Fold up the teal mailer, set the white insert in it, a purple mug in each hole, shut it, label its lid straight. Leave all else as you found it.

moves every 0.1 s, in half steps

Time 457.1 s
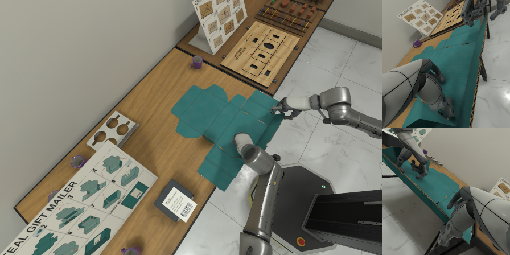C566 R599696350475597499408476530030t514519622i516583624m507547580r489544571e714677317 L551703313500600498515499401028t515480622i517420622m507453580r490456571e535637204

Li498493504
hold
R494496506500498500500 Li498492504
R483488514500496500500 Lt500500501
R478484517501492502500 Lt500501500i499492504
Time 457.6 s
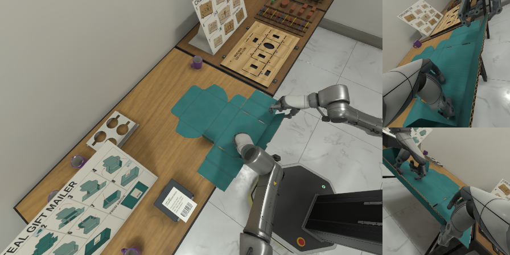C566 R596694352475597498407476528030t514518622i516583624m507547580r489544571e712677320 L551703312500600498515499401027t515480623i517419623m507453580r490456571e535636204

R480486513500486504500 Li499491504
R480486510500480504500 Li498491504
R477484508502476506500 Li498490504
R473482506502472506500t500501500 Lt500501500
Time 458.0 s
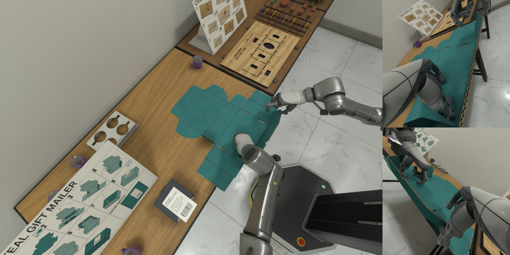C566 R591691354472596495405473512031t514518622i516583624m507547580r489544571e710676333 L551703312500600499515499401028t515480622i517419623m507453580r490456571e535636204

R468480502500468507500 Li498489504
R463480495501466509500
R463482491499464510500 Li498488504
R464486485498464508500t500502499 Lt500501500
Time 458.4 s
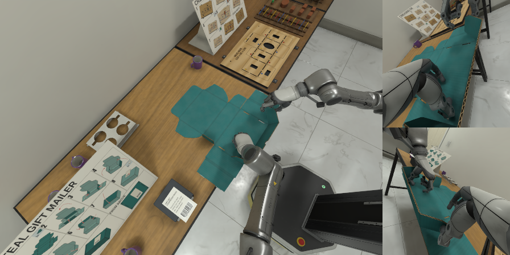C566 R583688352468594488407467487031t514518622i516583624m507547580r489544571e707670351 L551703312500600499515499401028t515481622i517419623m507453580r490456571e535637204

R465488480498466508500 Li498487504
R467490474498466508500
R470492469497464509500t500502500e465474553 Li498486504
R474494467495464508500e465474549
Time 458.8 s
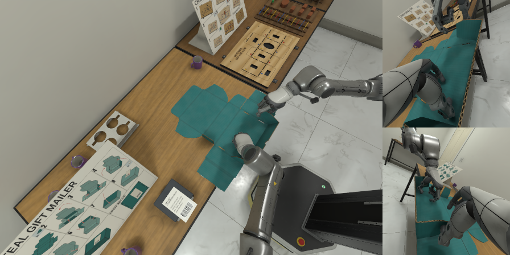C566 R576686346467592478415461464030t514519622i516583624m507547580r489544571e700664365 L551703312500600499515499401029t514481622i517419623m507453580r490456571e535637204

R478496462495466508500e463474546 Li498486504
R483500459495466508500 Li498486504
R488504455495464508500 Li498485504
R495506456494466506500
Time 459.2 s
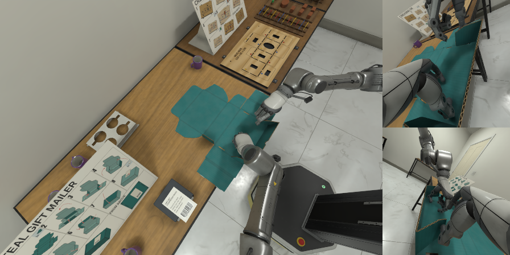C566 R573686336469590468429456445030t515519622i516583624m507547580r489544571e692659373 L551703312500600499515499401029t514482622i517419623m507453580r490456571e535637203

R502506458494468506500
R505506463494470506500 Li498484504
R507506470495474503500
R506506477497482502500
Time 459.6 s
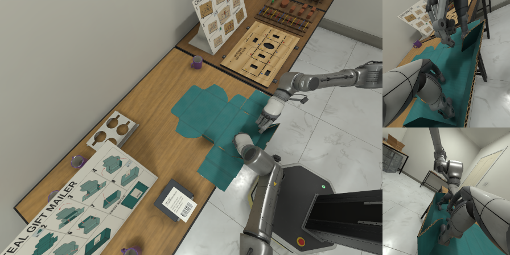C566 R574688328473587459444451433029t515519622i516583624m507547580r489544571e686657376 L551703312500600499515499401029t514482622i517418623m507453580r490456571e535637203

R505506482497490502500
R503504491
hold
R500488500t500499500 Li498484504
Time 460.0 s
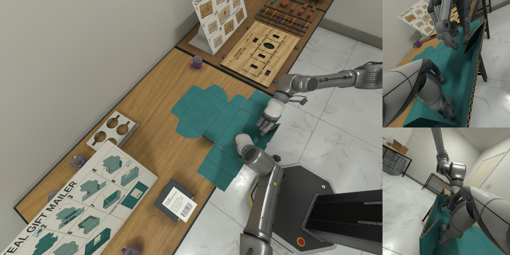C566 R575688327474587457446450432029t515520622i516583624m507547580r489544571e685658376 L551703312500600499515499401029t514482622i516418623m507453580r490456571e535637203

R500468500
R499446503
R499428506
R495434525499502503500 Li498483504
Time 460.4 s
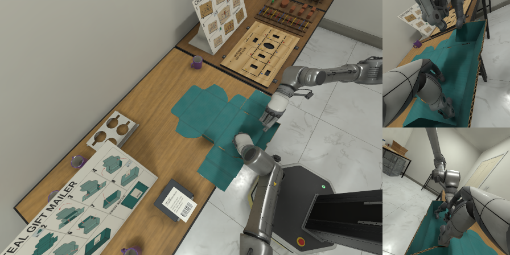C566 R574675328474587458446450432030t514519622i516583624m507547580r489544571e685654379 L551703312500600499515499401029t514482622i516418623m507453580r490456571e535637203

R487462561499506506500
R481490589499510506500
R477506601499510506500
R475510602498510508500
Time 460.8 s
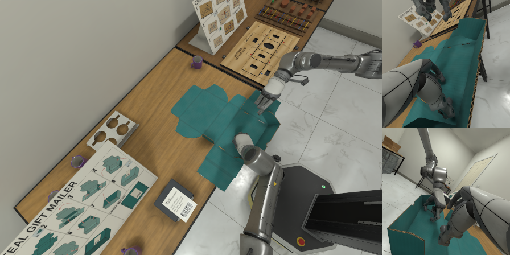C566 R570673347467585459444447436030t514519622i516583624m507547580r489544571e685650383 L552703312500600499515499401030t514482622i516418623m507453580r490456571e535637203

R475512602498512508500
R477512601500512507500 L502516499496500500500
R477514601501512509500 L503516498499500506500
R477514601501512509500 L503516498502500511500
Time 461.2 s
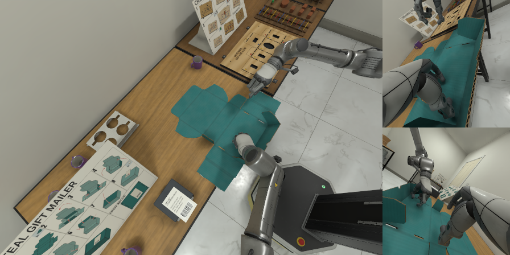C566 R564676369458582461442443442030t514519622i516583624m507547580r489544571e682649384 L552703312497600501515501401030t514482622i516416624m507453580r490456571e536637203

R477514601500512507500 L503518498507500515500
R479524592502510506500 L503518498508498516500t500499500i498486502
R481542577502508506500 L503520498508498516500i499492501
R485554555500508504500 L503518498507500515500t500496501i501507501
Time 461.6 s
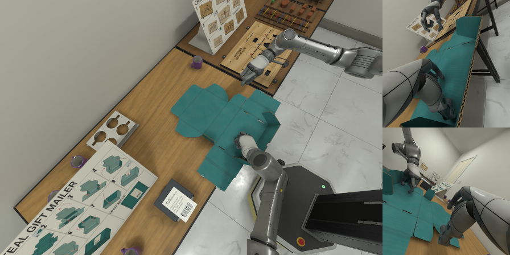C566 R559683388451579464442439446030t514519622i516583624m507547580r489544571e674648384 L552703312485598508514510402037t514483620i514405626m507453580r490456571e541643199

R493554526 L502518496505500511500t500493501i502515499m500500498r500500498
R500540507 L501518497504500507500t501489501i503520498m500500496r500500497
R500518500 Lt501488500i503520497r500500497
Lt500489500i502514498m500500497r500500497
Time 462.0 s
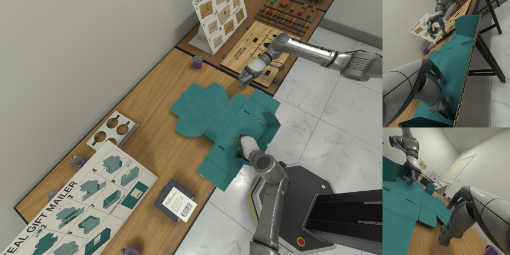C566 R558690390450579465441439447030t514519622i516583624m507547580r489544571e670650382 L551703312480597511514514402018t516473619i517424624m507453576r490456568e544646197

Lt499495501i501508497m500500497r500500497
R502500499 Lt499501502i500501498m500500497r500500497
Lt499503502i500497500m500500497r500500497
Lt498505503i499495502m500500497r500499497
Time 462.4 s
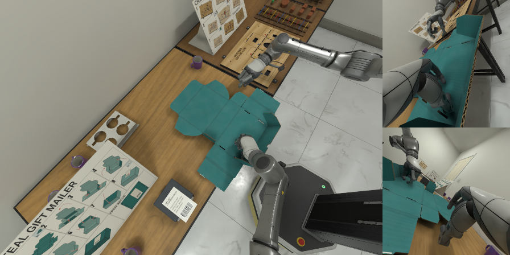C566 R558690390450579465441439447030t514519622i516583624m507547580r489544571e670650382 L551704312480597511514514402015t516472619i518427621m507453572r490456564e544646197

Lt498506502i499494502m500499497
R502500499 Lt498507502i499493502m500499500r499499500
Li499493502m500500502r500500502
Lt498508503i499494502m500501504r500501503
